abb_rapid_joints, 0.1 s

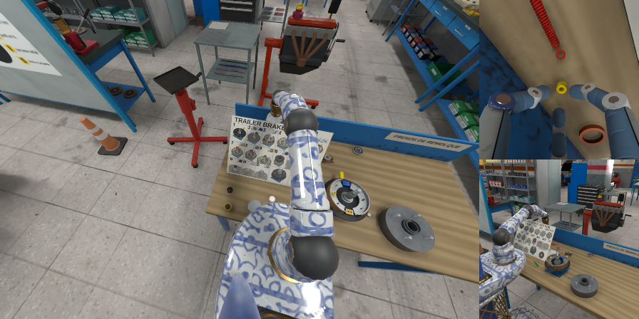R joints -13 68 0 52 -1 57 -107, 683 141 862, 6 0 -100, -51 86 -3, 30, tips 0 -23 147, 21 12 146, -20 11 146. Torso joints 589. Base. Head 14 59. Camera 6 168 1599, 50 13 -85, 25 -97 0
MoveAbsJ [-13.1,68.0,-0.1,51.7,-0.7,57.2,-107.0], vmax, fine, tool0;
g_MoveTo 30.5;
Set_thumb [0.0,-22.8,146.8];
Set_index [20.7,11.9,146.4];
Set_middle [-20.0,11.4,146.4];
Set_torso [589.5];
Set_base [0.0,0.0,0.0];
Set_head [14.2,58.6];

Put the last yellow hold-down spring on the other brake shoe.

MoveAbsJ [-13.1,70.3,-0.1,48.3,-0.8,59.9,-107.0], vmax, fine, tool0;
g_MoveTo 30.3;
Set_index [20.9,11.8,146.7];
Set_middle [-19.4,10.7,146.4];
